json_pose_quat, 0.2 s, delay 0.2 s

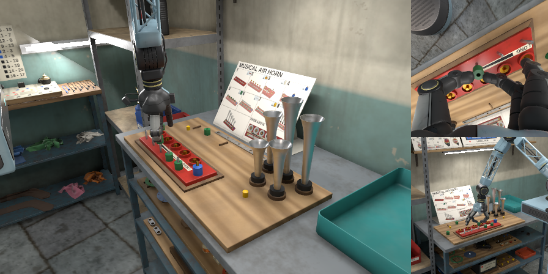R 571 290 102, 5 9 -100, 52 85 10, 16, tips 0 -23 158, 30 96 176, 0 17 161, -30 96 176. Base. Camera 211 -593 523, 48 77 -42, 84 -54 -4
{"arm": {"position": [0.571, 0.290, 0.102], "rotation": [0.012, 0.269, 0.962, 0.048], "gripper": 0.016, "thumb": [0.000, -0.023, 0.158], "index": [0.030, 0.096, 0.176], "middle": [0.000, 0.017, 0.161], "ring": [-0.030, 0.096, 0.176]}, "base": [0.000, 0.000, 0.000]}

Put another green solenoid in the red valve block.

{"arm": {"position": [0.572, 0.291, 0.095], "rotation": [0.004, 0.269, 0.962, 0.039], "gripper": 0.001, "thumb": [0.000, -0.017, 0.155], "index": [0.030, 0.095, 0.176], "middle": [0.000, 0.008, 0.156], "ring": [-0.030, 0.095, 0.176]}}
